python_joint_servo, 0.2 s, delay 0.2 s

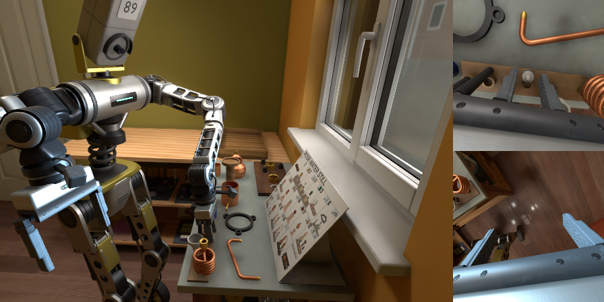R joints 135 102 -123 128 -95 93 -152, 324 -400 262, 20 0 -98, 0 -100 0, 110. L joints 82 -3 -117 75 78 -63 98, 436 -51 45, 15 4 -99, 22 -98 0, 36. Torso joints 465. Base. Camera 695 -657 579, -31 88 -36, 94 34 2
right.servo_j([2.352, 1.773, -2.154, 2.228, -1.663, 1.630, -2.660])
right.gripper.move(0.110)
left.servo_j([1.426, -0.055, -2.049, 1.307, 1.367, -1.098, 1.704])
left.gripper.move(0.036)
torso.move(0.465)
base.move(0.000, 0.000, 0.000)

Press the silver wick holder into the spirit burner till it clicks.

left.servo_j([1.408, -0.073, -2.072, 1.270, 1.374, -1.075, 1.693])
